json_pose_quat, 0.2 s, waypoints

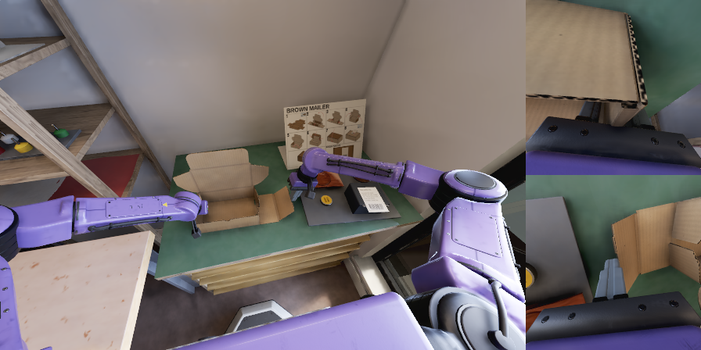R 500 -220 65, 1 23 -97, 4 97 23, 0. L 540 168 27, 49 6 -87, 5 99 9, 34. Base. Head -11 49. Camera 123 -18 664, 65 -13 -75, -20 -98 0
{"right": {"position": [0.500, -0.220, 0.065], "rotation": [0.005, 0.019, 0.993, 0.115], "gripper": 0.000}, "left": {"position": [0.540, 0.168, 0.027], "rotation": [0.249, 0.036, 0.967, 0.039], "gripper": 0.034}, "base": [0.000, 0.000, 0.000], "head": [-0.199, 0.850]}

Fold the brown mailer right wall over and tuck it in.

{"right": {"position": [0.502, -0.223, 0.070], "rotation": [0.032, 0.020, 0.995, 0.088]}, "left": {"position": [0.542, 0.169, 0.018], "rotation": [0.260, 0.039, 0.964, 0.043]}, "base": [0.000, 0.000, 0.001], "head": [-0.195, 0.850]}
